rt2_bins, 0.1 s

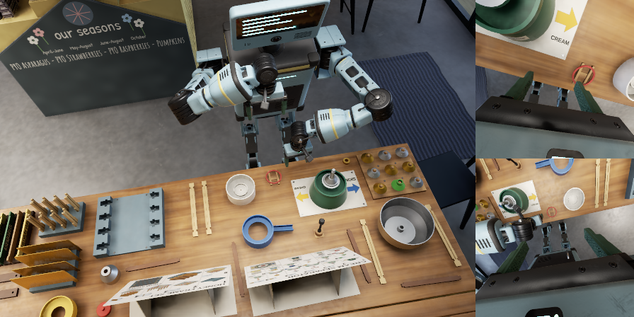R 357 -78 494, 0 0 -100, 0 -100 0, 110. L 339 55 115, 0 0 -100, 6 -100 0, 81. Base. Camera 1189 -226 1469, -56 2 -83, 15 98 -8

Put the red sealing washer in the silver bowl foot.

0 128 128 128 128 128 128 0 126 113 118 128 128 127 54 128 128 128
